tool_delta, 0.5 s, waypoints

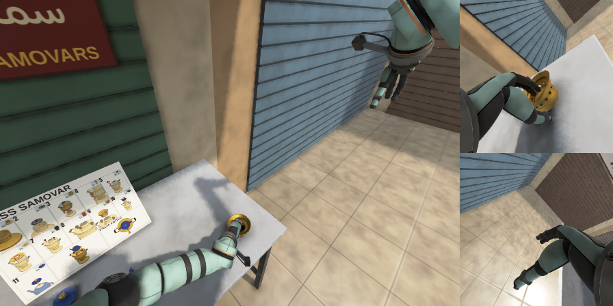R 385 167 451, 0 100 0, 81 0 59, 81, tips 13 -10 103, 18 89 104, 3 90 105. L 31 713 408, 9 94 32, -24 34 -91, 45, tips 12 -11 105, 20 -69 106, 6 -69 105. Base. Camera 744, 0 60 80, 100 0 0

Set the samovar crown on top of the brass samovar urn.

R500500500t500500500 L500501502500500500490t501494500i500505500m500505500 B500500500
